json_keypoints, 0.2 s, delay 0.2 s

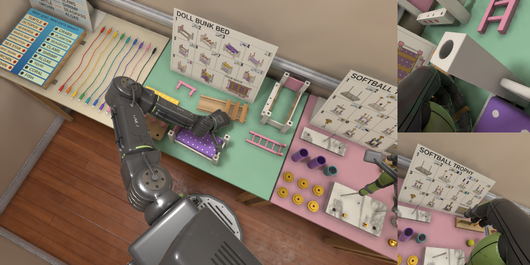R 478 -129 1206, 0 0 -100, 100 0 0, 96, tips 15 -12 123, 21 106 124, 4 106 125, -13 107 122, -28 104 102. L 404 312 757, 2 14 -99, -99 17 0, 0, tips 18 -35 106, 19 -56 107, 6 -43 72, -10 -40 63, -21 -39 57. Base. Camera 94 87 1829, 20 24 -95, 75 -66 -1
{"right": {"points": [477.9, -128.9, 1326.3, 419.6, -129.0, 1206.4, 535.6, -129.0, 1206.2], "thumb": [15.0, -12.0, 123.1], "index": [21.1, 105.6, 124.2], "middle": [4.0, 106.3, 125.3], "ring": [-12.5, 106.7, 121.6], "little": [-28.1, 104.4, 102.2]}, "left": {"points": [401.6, 295.0, 875.3, 394.1, 313.9, 756.6, 413.8, 310.5, 756.5], "thumb": [17.9, -35.0, 105.8], "index": [19.0, -55.7, 107.1], "middle": [6.2, -43.2, 71.5], "ring": [-9.8, -39.9, 63.4], "little": [-21.4, -39.3, 57.1]}, "base": [0.0, 0.0, 0.000]}

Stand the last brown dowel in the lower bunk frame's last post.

{"right": {"points": [477.8, -128.7, 1326.3, 419.6, -128.8, 1206.4, 535.6, -128.9, 1206.2]}, "left": {"points": [401.6, 294.7, 877.3, 393.9, 313.7, 758.6, 414.1, 310.2, 758.5], "thumb": [18.4, -38.9, 105.1], "index": [19.5, -53.3, 105.9], "middle": [6.3, -43.2, 66.9], "ring": [-9.7, -39.9, 58.9], "little": [-20.9, -39.3, 54.7]}, "base": [0.0, 0.1, 0.000]}
